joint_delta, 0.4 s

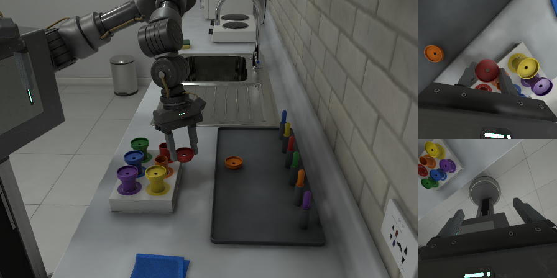R joints 146 22 -84 126 -74 57 -154, 296 -113 342, 0 0 -100, 0 -100 0, 110. L joints 117 28 -114 114 -62 8 141, 520 165 107, 18 -12 -98, -57 -82 0, 49. Torso joints 716. Base. Camera 909 -556 606, -35 80 -49, 92 40 -2

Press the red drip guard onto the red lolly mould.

R499500499501500498500500 L553587511674479495580476 T501 B500500500
